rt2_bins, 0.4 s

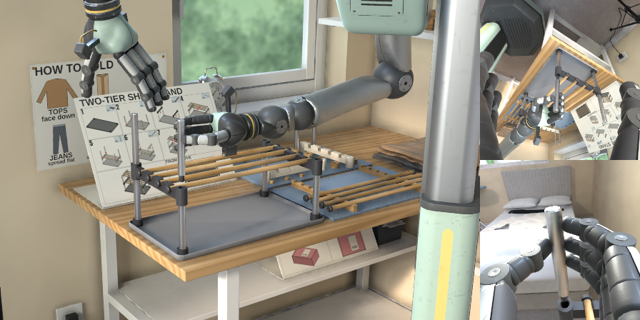R 429 143 270, 61 79 -1, 79 -61 0, 9, tips 0 -17 144, 23 10 146, 0 10 147, -23 11 146. L 460 362 404, -4 -26 -96, 99 -14 0, 126, tips 0 76 145, 23 -74 147, 0 -74 147, -23 -74 147. Base. Camera -114 1518 666, 28 -92 -29, -96 -29 1

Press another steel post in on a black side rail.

0 129 127 117 132 130 128 255 128 128 128 128 128 128 128 128 128 128 128 128 128 128 128 128 128 128 0 128 128 128 128 128 128 128 128 128 128 128 128 128 128 128
